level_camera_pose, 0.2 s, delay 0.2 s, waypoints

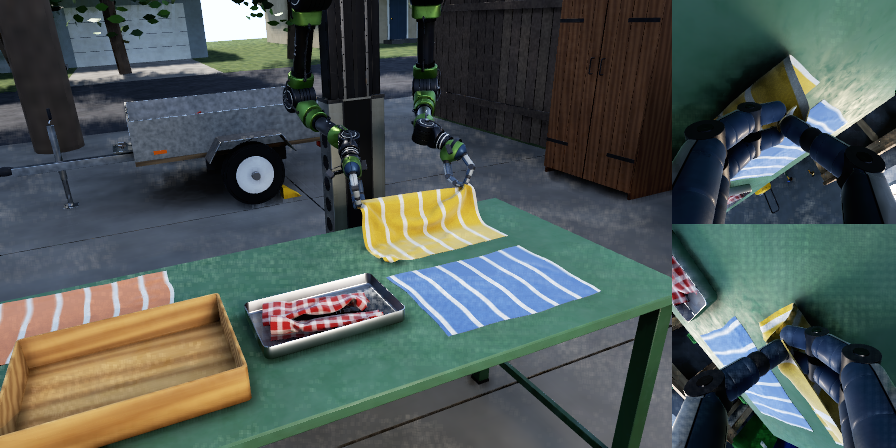R 43 545 1456, 13 81 -57, 11 56 82, 0, tips 0 -5 142, 12 6 144, -12 8 145. L 399 544 1603, 24 79 -57, 83 -46 -30, 0, tips 0 6 142, 12 -7 145, -12 -7 145. Base. Camera 673, -2 39 92, 100 5 0
R511636614513581443511556582000t500500500i500500500m500500500 L600636651524579443583454470000t500500500i500500500m500500500 B500500500

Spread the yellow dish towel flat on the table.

R506649624514582444510555583001t500506497i500495499m500494497 L596649661521583449585458467000t500494497i500506497m500506498
